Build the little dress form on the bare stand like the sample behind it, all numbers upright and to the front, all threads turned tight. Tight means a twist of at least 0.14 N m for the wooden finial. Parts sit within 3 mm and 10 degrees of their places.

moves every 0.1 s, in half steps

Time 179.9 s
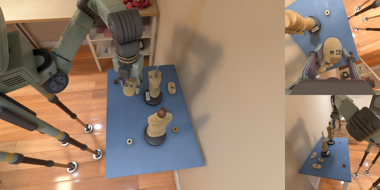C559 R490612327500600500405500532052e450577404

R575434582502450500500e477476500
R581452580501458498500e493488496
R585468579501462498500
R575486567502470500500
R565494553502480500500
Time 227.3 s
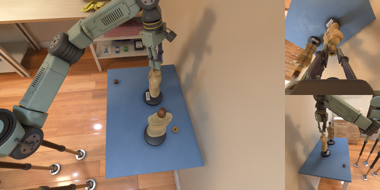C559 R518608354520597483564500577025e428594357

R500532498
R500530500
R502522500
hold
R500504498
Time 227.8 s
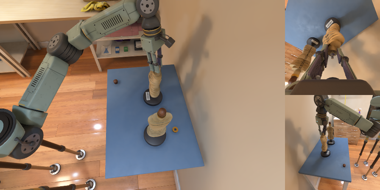C559 R518613354520596483564500577025e425596359

hold
hold
R500502498500502502514
hold
hold
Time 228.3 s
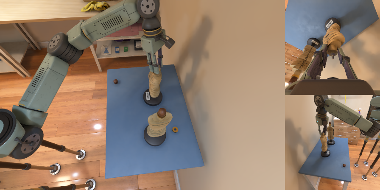C559 R518614353520597483565500576035e426596359

hold
hold
hold
R502498500
R514490490500498500500
R529482476499494502500
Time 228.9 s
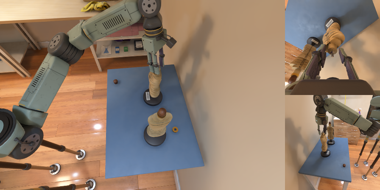C559 R520612352520597483564500577040e427595358

R544484464496478507500
R553490457493460514509
R556504454491442521500
R556518453490430525500
R550530454490424527500
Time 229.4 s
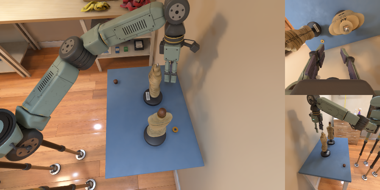C559 R533613341510598482522515596049e443590347

R545538457493422529500
R538544461495420528500
R532546463497422528500
R527550462499422529500
R526556458501422529500
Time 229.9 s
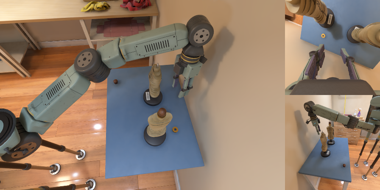C559 R542625330497598481449514585049e458593334

R523562453503424528500
R519568446505430528500
R516582434505450519500
R512594427504472509500
R504600427501488504500
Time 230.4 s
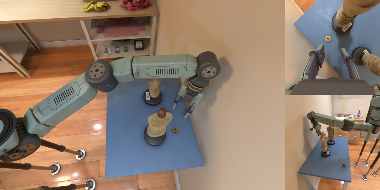C559 R547646314488598482416500554049e465602329

R499598432
R497588449
R497574466
R497556480
R499540490
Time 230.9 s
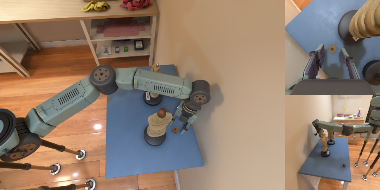C559 R546666303488597481415500553049e465612333

R500520500
hold
R500500500
hold
hold
hold
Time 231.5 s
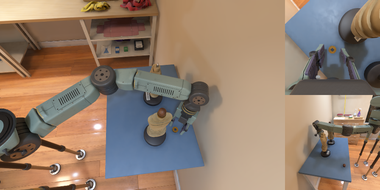C559 R546668303488597481415500553049e465613333

R500516500500502500500
R500532498500504500500
R500542498
R500538498
R500530500
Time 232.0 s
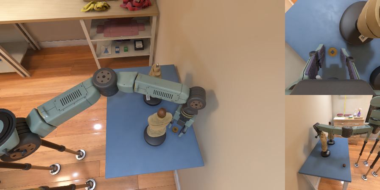C559 R546675303488597481416500555049e465616333

R500520500
hold
hold
R500500502500500500475
hold
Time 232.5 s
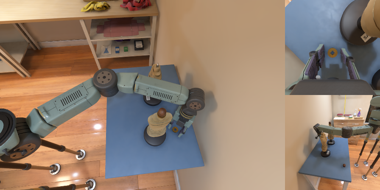C559 R546678303488597481416500555048e465618334

hold
hold
hold
hold
hold
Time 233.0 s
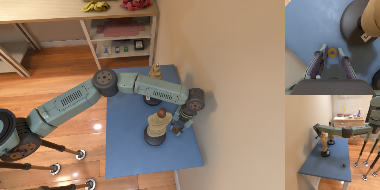C559 R546678303488597481416500555030e465618334

hold
hold
hold
R500480500
R500458500502498500500
R499436502502488500500
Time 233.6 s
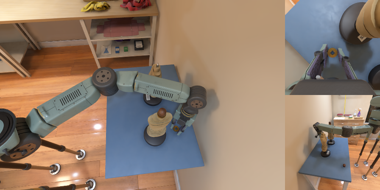C559 R546672303488598482416500554029e465616333

R497424505504474499500
R497410511506456499500
R493404512506442500500
R492402517504432499500
R490406519504428499500
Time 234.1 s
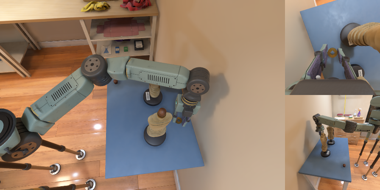C559 R544649306498598483400500509029e459602337

R490408523502426500500
R488408524501426498500
R485410529499426496500
R483412531497428497500
R481408538493430498500e461458510
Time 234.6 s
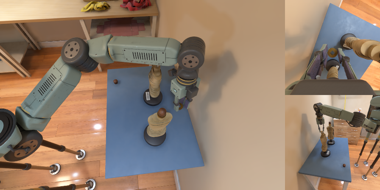C559 R541624314512598485416502445029e449587340

R478404541493436498500e468472510
R473402548496454499500e472474505
R471400555498474499500
R462414570498488500500
R454432584
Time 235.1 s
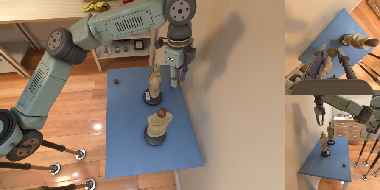C559 R532600329517597486436500423029e440578341

R448468594
R449494592
R455510580
R463510565
R471508549
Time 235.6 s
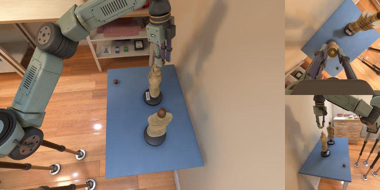C559 R521599350517597486436500423029e430578348

R482506534
R492504517
hold
hold
hold
R500510500
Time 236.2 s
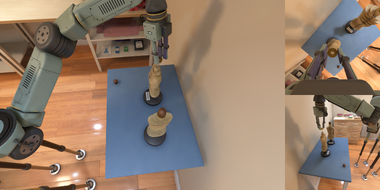C559 R519600353517598486436500423029e428579349

R498518500500500498500
R498522500
R500518500
R500516500
R500516500
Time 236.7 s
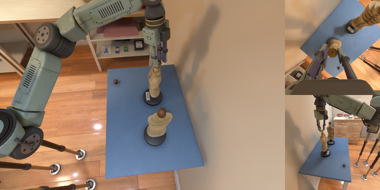C559 R519605353518597486436500423029e426581352

R500518500
R500518500
R500516500
R500512500
R500506500
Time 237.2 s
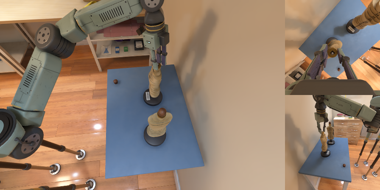C559 R519609353518597486436500423029e425583353

hold
hold
R500502500500500500514
hold
hold
hold
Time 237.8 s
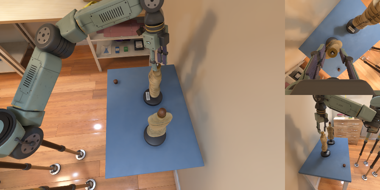C559 R519609353518597486436500423044e425583353

hold
hold
R495494505
R485486512
R469480524
R458478536
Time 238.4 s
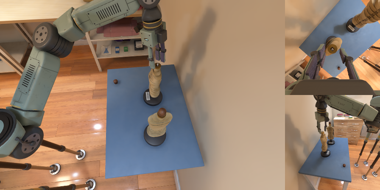C559 R516607356518597486436500423044e422582354

R446486547
R434498556
R427520560
R426540556500502502500e433530530
R426558542501504504500
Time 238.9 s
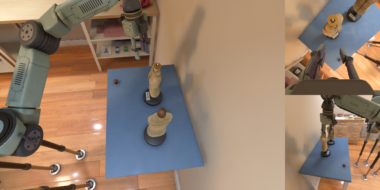C559 R501607368518597486436501423044e407585359

R427570521501506504500
R430570500503506503500
R436564477
R446552466500504502500
R454544466
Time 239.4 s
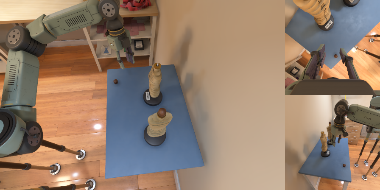C559 R481626369515598487433501426044e387593364

R468532473499502502500
R478524479
R486514487
hold
hold
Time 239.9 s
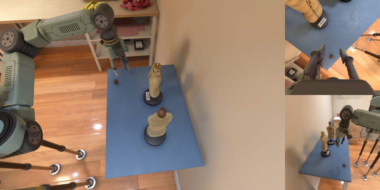C559 R476631364514598487432500427044e380595364

hold
B501501500
B507505500
B518513500
B531521500
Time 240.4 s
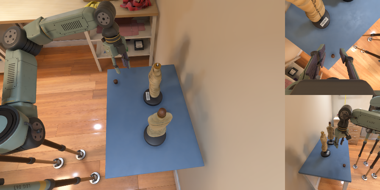C559 R478631369514598487432500427044e382595367

B541528500
B548532499
B548533499
B545531500
B538527500
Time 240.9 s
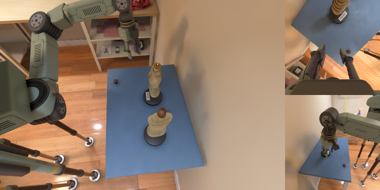C559 R492631395514598486432500427044e395595393

B529520500
B516511500
hold
hold
R500498498502500500500
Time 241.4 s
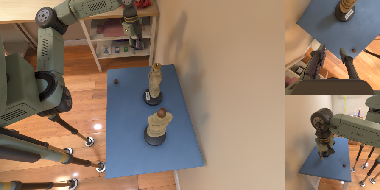C559 R495631401514598486432500427044e400595401

R500502502
hold
hold
hold
hold
R488510493
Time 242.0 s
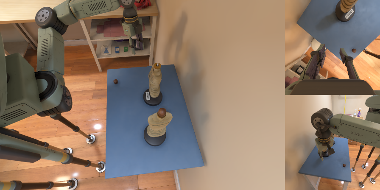C559 R495631401514598487432500427044e399595401

R471520483500502500500
R454532475502506501500
R446540468505510503500
R436550461508514506500
R425556457510520508500
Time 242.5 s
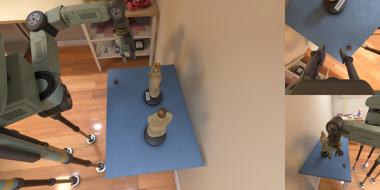C559 R481642393510599491426502433044e388598400

R420558455510524508500
R423560456511524510500e443528486
R432564460509522510500
R439570464507520511500
R457566476506516507500
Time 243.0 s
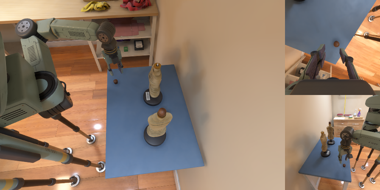C559 R463658383502600498414501449044e373605396

R473560484503512505500
R485548491
R495534497500502502500
R500518500
R500506500
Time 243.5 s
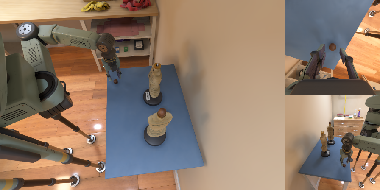C559 R460668381500600500412500453044e371609396

hold
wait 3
R500500498
hold
hold
hold
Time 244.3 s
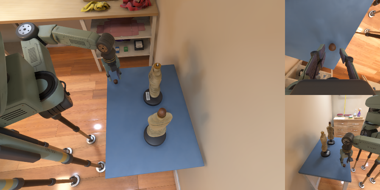C559 R460668381500600500412500453044e371609395

R500516500500502500500
R500534502
R500542502
R500538500
R500528500502500500500
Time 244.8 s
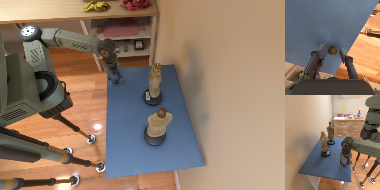C559 R460676381500600500412500453044e371612396

R500518500
R500508500
hold
hold
R500500500500500500477
hold
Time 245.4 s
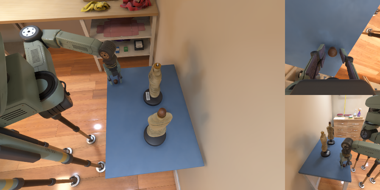C559 R460678381500600500412500453044e371613396

hold
hold
hold
hold
hold
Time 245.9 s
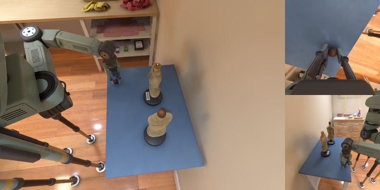C559 R460678381500600500412500453025e371613396

hold
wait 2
R500484500
R502466500
R507446496e506478500
R514434492e517472504
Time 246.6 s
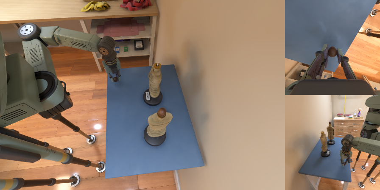C559 R461670381500600500412501453025e372610396

R524420490e531460507
R533410485e541452508
R541406481e554450509
R546406478e560448507
R550410477498502500500e563446504
